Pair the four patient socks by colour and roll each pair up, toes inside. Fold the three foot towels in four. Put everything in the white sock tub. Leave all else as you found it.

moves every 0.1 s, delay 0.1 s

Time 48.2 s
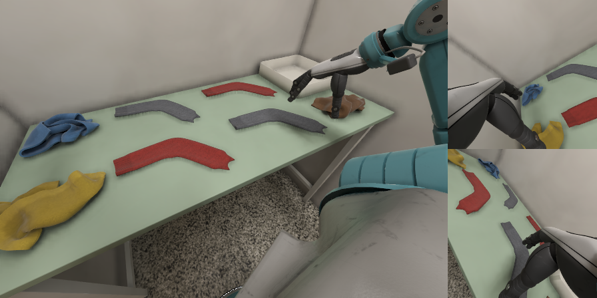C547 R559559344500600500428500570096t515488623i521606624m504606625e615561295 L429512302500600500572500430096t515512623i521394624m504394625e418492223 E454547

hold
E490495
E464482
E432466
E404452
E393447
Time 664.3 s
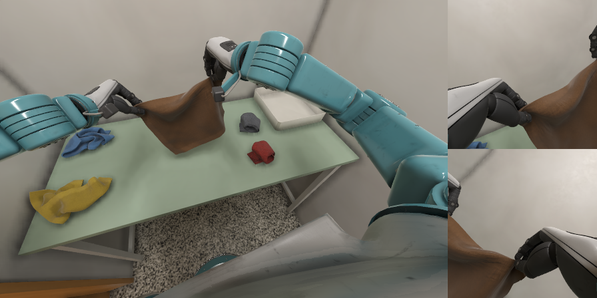C552 R493554358474583550461444573000t516542622i522555624m504554624e582560322 L441570344534582546529538412000t514462625i521449626m505449626e379544249 E478552

R501509500497503499500 L494485495502501515500
R501510500497502498500 L495486495502501515500e499483500
R500509500497502498500 L496488495502500513500
R500508501497502499500 L497489496502500511500
R500505500i499490496 L499492497502501509500
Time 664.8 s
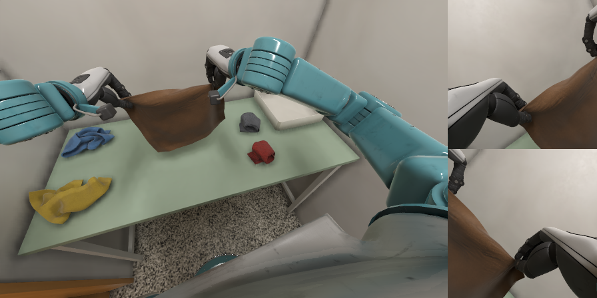C552 R492563356478586546462449577000t516542622i522555624m504554624e578565321 L436566339513586550518547414000t514462625i521449626m505449626e378540247 E478552

R500504500 L499494498501500507500
hold
L500499500500500501500
hold
R500500500
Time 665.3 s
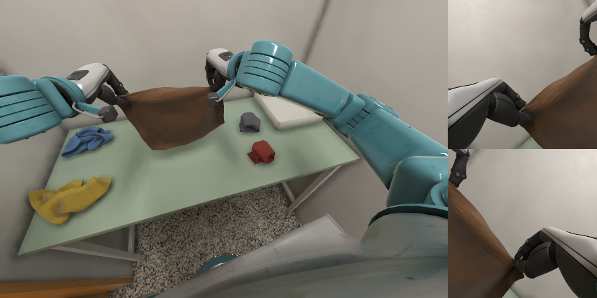C552 R492564356479586546463450578000t516542622i522555624m504554624e578566321 L435564339506586551514550414000t514462625i521449626m505449626e378537247 E478552

hold
hold
hold
hold
hold
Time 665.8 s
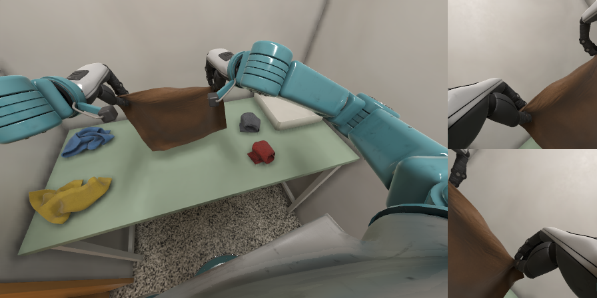C552 R492564356479586546463450578000t516542622i522555624m504554624e578566321 L435564339506586551514550414000t514462625i521449626m505449626e378537247 E478552

hold
hold
hold
hold
hold
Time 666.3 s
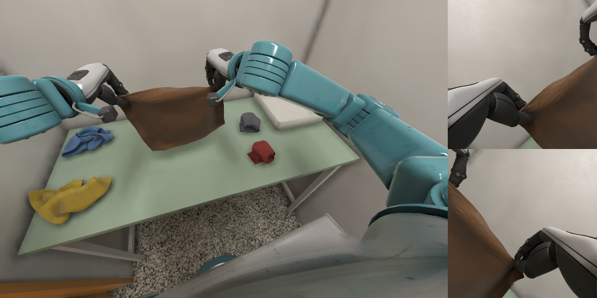C552 R492564356479586546463450578000t516542622i522555624m504554624e578566321 L435564339506586551514550414000t514462625i521449626m505449626e378537247 E478552

hold
hold
hold
hold
hold
